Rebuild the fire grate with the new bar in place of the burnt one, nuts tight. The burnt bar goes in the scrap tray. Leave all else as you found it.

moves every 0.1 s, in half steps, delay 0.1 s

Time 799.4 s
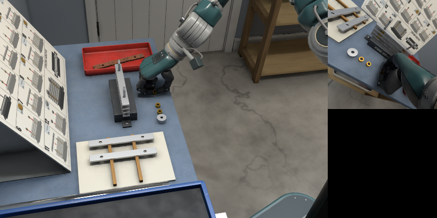C546 R502699459501600499402500479002t518534606i518557608m506544571r490540563l479539557e577610516

Rm500500497
R501488498m500500497r500500497l500500498
R502466497m500500497r500500497l500500498
R502442497
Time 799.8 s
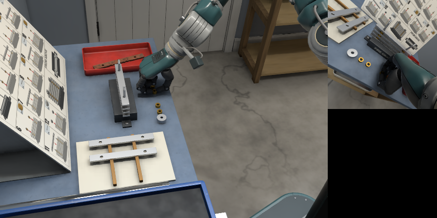C546 R502696459500600499402500479002t518534606i518557608m506544567r490540560l479539554e578608516

R504424498m500500497r500501497l500501498
R497408500e534464495
R490398500e531470496
R472404501m500501498r499501499l500501499e510486497
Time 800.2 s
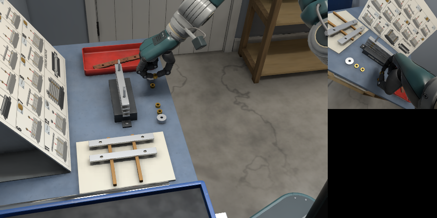C546 R501678459500600499402500479002t518534606i518557608m506544565r490541557l479540552e584601515

R446422502
R421452505
R407480507r500501499l500501499
R415504506
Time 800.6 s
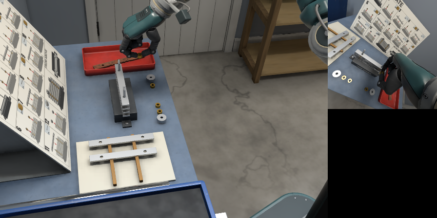C546 R486667460501600499402500479002t518534606i518557608m506545563r490542557l478541551e576605514

R442518504
R470518503
R492508501
R501500498500500503500
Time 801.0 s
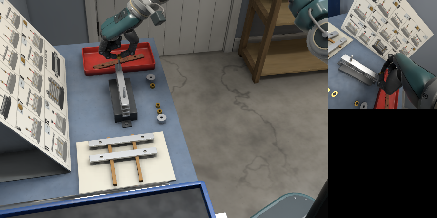C546 R477670461501600499402500479002t518534606i518557608m506545563r490542556l478542551e569611513

hold
hold
R501500498
R501504498
